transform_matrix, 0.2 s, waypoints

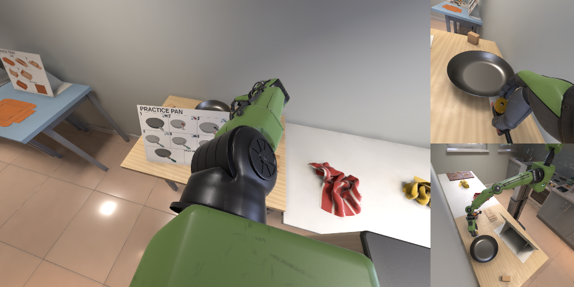R 116 -747 74, 11 19 -98, 83 -56 -2, 48, tips 15 15 125, 24 78 126, 7 79 125, -10 40 66. Base. Head -74 56. Camera 69 -69 701, 15 -54 -83, -96 -27 0
matrix: 0.555 0.825 0.106 0.116 0.803 -0.564 0.192 -0.747 0.218 -0.022 -0.976 0.074; gripper: 0.048; thumb: 0.015 0.015 0.125; index: 0.024 0.078 0.126; middle: 0.007 0.079 0.125; ring: -0.010 0.040 0.066
base: 0.000 0.000 0.000
head: -1.300 0.970

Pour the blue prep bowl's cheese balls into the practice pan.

matrix: 0.554 0.826 0.106 0.116 0.803 -0.563 0.194 -0.747 0.219 -0.022 -0.975 0.074
